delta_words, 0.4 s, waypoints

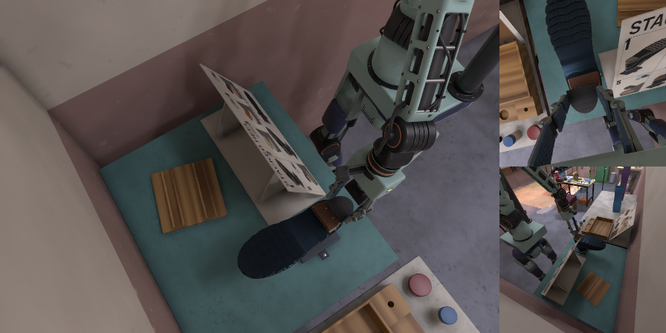R 191 901 286, -24 96 -15, -52 0 85, 58. Base. Camera 1130, -3 92 39, 100 3 0

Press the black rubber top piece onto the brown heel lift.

R right 8 down 8 away 8 tipaway 0 close 9 B500500500
